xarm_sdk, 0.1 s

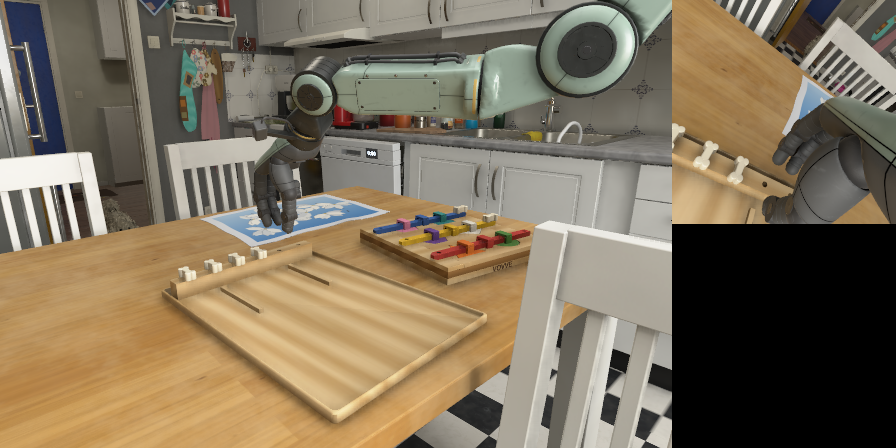R 756 -69 99, -1 -1 -100, 82 -57 0, 36, tips 19 28 148, 30 84 150, 8 83 150, -13 49 79. Camera 376 633 321, 34 -90 -28, -94 -35 -2
arm.set_servo_cartesian([756.0, -69.2, 98.8, 179.8, 0.8, 55.0])
arm.set_gripper_position(268)
arm.move_thumb(19.0, 28.1, 148.3)
arm.move_index(30.3, 83.8, 150.5)
arm.move_middle(8.3, 83.3, 149.9)
arm.move_ring(-13.4, 48.9, 79.3)

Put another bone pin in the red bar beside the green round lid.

arm.set_servo_cartesian([781.1, -48.3, 89.4, 179.9, 0.2, 61.6])
arm.move_thumb(18.9, 28.2, 148.3)
arm.move_index(30.3, 83.9, 150.5)
arm.move_middle(8.2, 83.8, 149.9)
arm.move_ring(-13.5, 48.9, 78.8)
